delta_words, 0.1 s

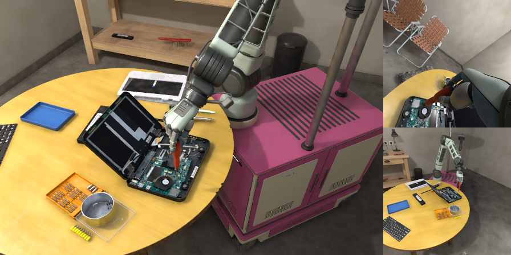R -32 580 601, -12 99 -4, -70 -11 -71, 2, tips 14 33 104, 16 62 108, 5 32 53, -8 32 49, -18 32 45. Camera 1523, 0 66 75, 100 0 0

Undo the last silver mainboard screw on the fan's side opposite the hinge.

R left 1 down 1 away 2 ccw 11 tipright 1 close 2t500512495i500487498m500503501r500500500l500500500
